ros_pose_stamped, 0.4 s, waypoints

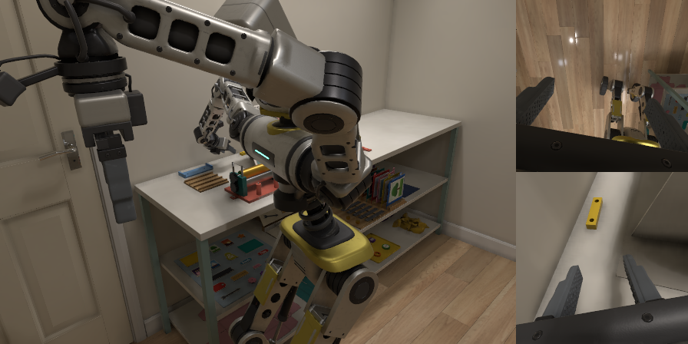R -87 -783 67, -68 -43 -59, -57 82 8, 51. L 458 316 441, 0 0 -100, 0 -100 0, 110. Base. Camera 474 755 622, -39 -84 -38, -90 44 -5
right_pose: {position: {x: -0.0874, y: -0.7830, z: 0.0674}, orientation: {x: 0.285, y: -0.846, z: 0.103, w: 0.439}}
right_gripper: {position: 0.0507}
left_pose: {position: {x: 0.4582, y: 0.3163, z: 0.4412}, orientation: {x: 1.000, y: 0.000, z: 0.000, w: 0.000}}
left_gripper: {position: 0.1100}
base: {forward: 0.0000, left: 0.0000, turn_left: 0.000}

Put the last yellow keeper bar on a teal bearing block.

right_pose: {position: {x: -0.1686, y: -0.8438, z: 0.0449}, orientation: {x: 0.303, y: -0.828, z: 0.163, w: 0.444}}
